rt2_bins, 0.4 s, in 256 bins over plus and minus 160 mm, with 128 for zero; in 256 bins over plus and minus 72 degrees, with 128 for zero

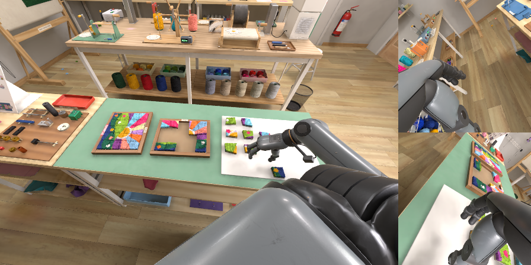R 261 -436 68, 0 0 -100, 74 67 0, 64, tips 16 6 124, 27 87 125, 6 87 125, -13 40 67. L 483 477 309, 0 1 -100, -39 -92 0, 96, tips 17 13 122, 29 -106 123, 6 -107 125, -18 -107 121. Base. Head -31 50. Camera 115 -40 632, 54 -33 -77, -52 -85 0

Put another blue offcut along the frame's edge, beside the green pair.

0 74 100 120 128 127 151 85 128 128 128 128 128 128 128 128 128 128 128 128 128 128 128 128 128 128 0 128 128 128 128 128 128 128 128 128 128 128 128 128 128 128 128 128
